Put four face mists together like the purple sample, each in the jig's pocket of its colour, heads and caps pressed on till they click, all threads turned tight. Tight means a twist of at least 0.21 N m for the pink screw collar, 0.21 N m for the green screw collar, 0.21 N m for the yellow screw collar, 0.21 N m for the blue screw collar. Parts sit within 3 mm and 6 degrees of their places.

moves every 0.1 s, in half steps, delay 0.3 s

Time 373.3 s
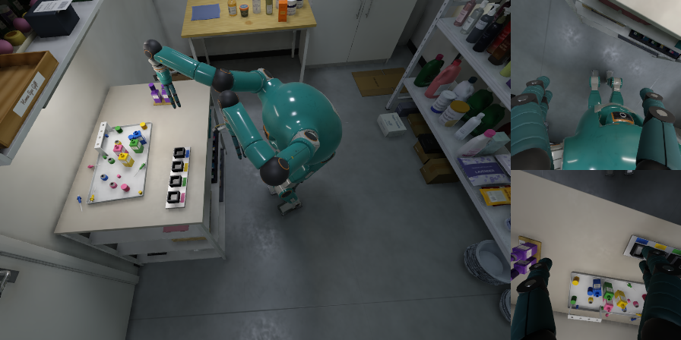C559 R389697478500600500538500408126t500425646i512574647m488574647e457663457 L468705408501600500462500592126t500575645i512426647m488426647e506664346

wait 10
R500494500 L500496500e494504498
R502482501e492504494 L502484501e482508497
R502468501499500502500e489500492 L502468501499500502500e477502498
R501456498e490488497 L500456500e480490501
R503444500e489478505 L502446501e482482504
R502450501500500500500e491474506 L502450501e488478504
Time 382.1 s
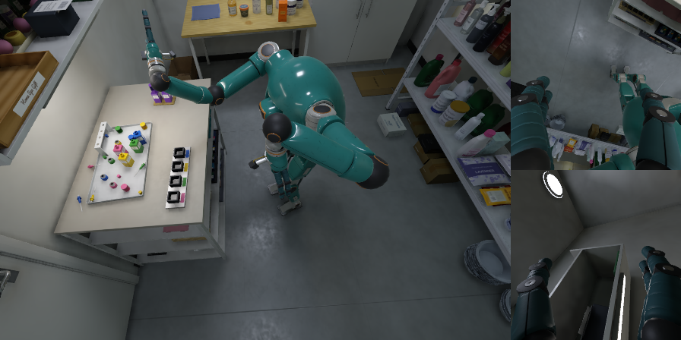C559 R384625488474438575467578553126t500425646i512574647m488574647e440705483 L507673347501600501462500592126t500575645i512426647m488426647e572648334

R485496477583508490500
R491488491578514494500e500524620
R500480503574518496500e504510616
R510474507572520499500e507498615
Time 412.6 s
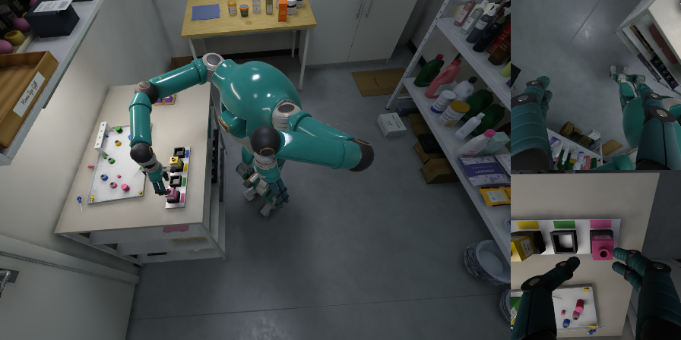C559 R388724374499600499515499401047t500468645i512532647m488532647e377664448 L500673337500600501432500573126t500575645i512426647m488426647e565647348

R451508617501434498500e453498614
R449506616502430501500
R443508614503426500500
R437508610503424500500
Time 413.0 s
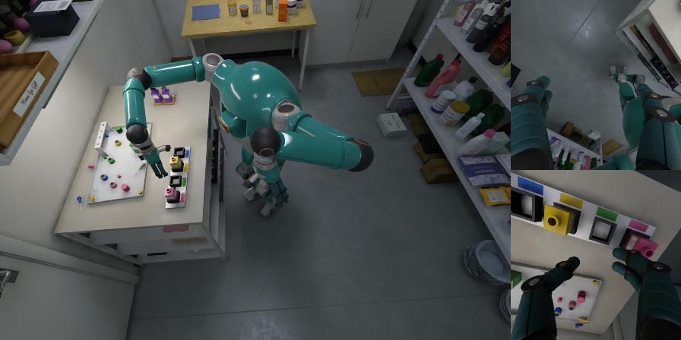C559 R379723396499600498553499415048t500468645i512532647m488532647e366662470 L500673337500600501432500573126t500575645i512426647m488426647e565647348

R430506605502422501500
R423506602502420501500e500496603
R417506596502424501500e507494591
R414508591502428501500e511498581
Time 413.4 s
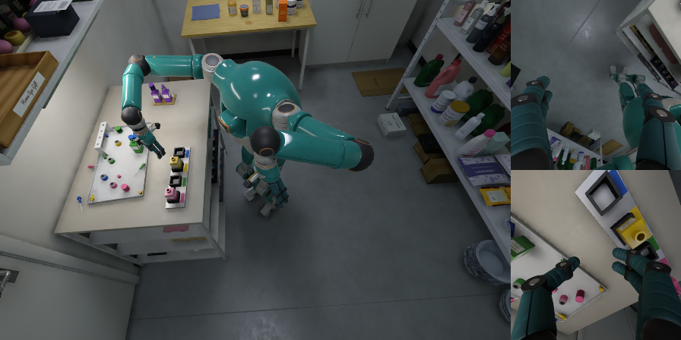C559 R364725424499600499593501464048t500468645i512532647m488532647e361663495 L500673337500600501432500573126t500575645i512426647m488426647e565647348

R410506588502430501500e513498571
R410506586502436501500e514498559
R416510577502446501500e512502545
R427512566500458500500e510502531
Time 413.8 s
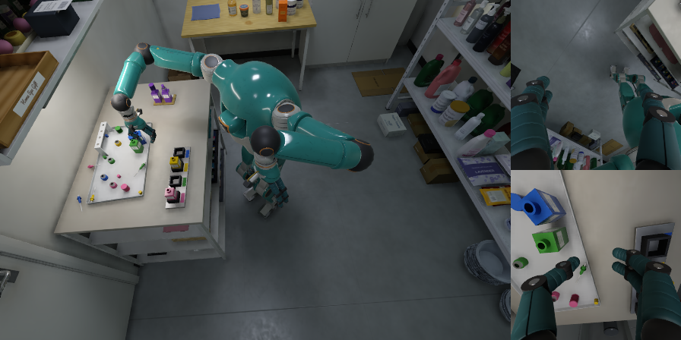C559 R345727444500600500599501516048t500468645i512532647m488532647e363662514 L500673337500600501432500573126t500575645i512426647m488426647e565648348

R452520544500474500500
R473522525500486503500
R489516512502494501500
hold
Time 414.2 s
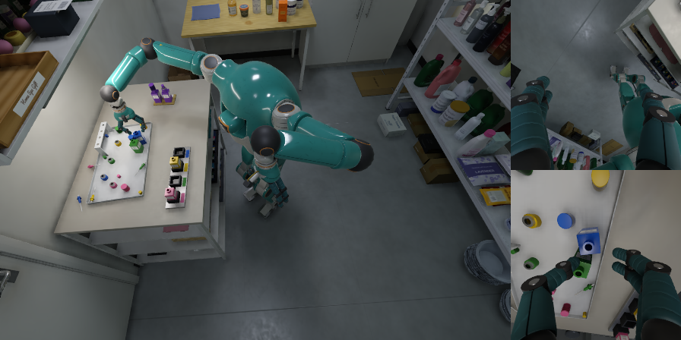C559 R331730456500600500591500542048t500467645i512532647m488532647e365663521 L500673337500600501432500573126t500575645i512426647m488426647e565647348

R500500500
hold
hold
R498518496
R497534493
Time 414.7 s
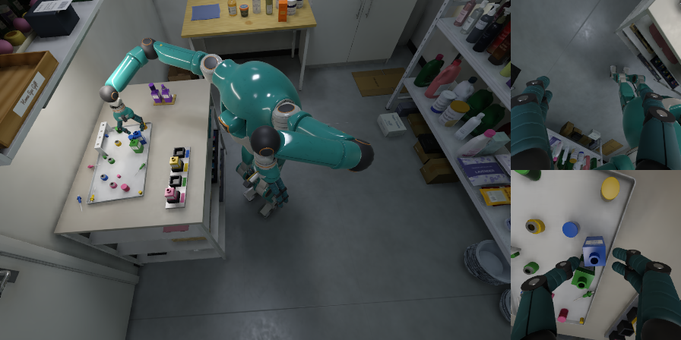C559 R330731457500600500590500543048t500467645i512532647m488532647e365663522 L500673337500600501432500573126t500575645i512426647m488426647e565647348

R499540494
R500534497
R500522500
hold
